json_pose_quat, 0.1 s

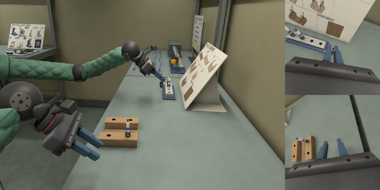R 870 -176 98, 68 24 -69, 14 -97 -20, 30. L 1002 392 121, 75 13 -65, 18 -98 0, 9. Base. Camera 1050 -592 430, -14 92 -38, 99 15 2
{"right": {"position": [0.870, -0.176, 0.098], "rotation": [0.121, -0.920, -0.026, -0.372], "gripper": 0.030}, "left": {"position": [1.002, 0.392, 0.121], "rotation": [0.036, -0.905, -0.082, -0.415], "gripper": 0.009}, "base": [0.000, 0.000, 0.000]}

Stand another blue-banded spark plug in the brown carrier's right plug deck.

{"right": {"position": [0.869, -0.176, 0.098]}, "left": {"position": [0.983, 0.339, 0.122], "rotation": [0.026, -0.908, -0.062, -0.413], "gripper": 0.000}}
